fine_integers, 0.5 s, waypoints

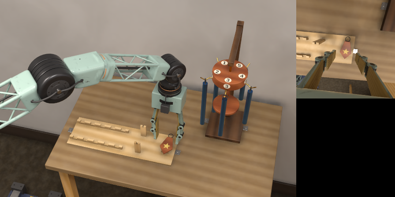R 746 -750 811, -16 1 -99, -4 -100 0, 78. Camera -459 -1065 2414, 64 21 -74, 27 -96 -3
74586,-74957,81150,-31291,672,2451,7813

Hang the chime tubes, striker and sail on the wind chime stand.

73780,-75015,76016,-31281,807,2450,7808
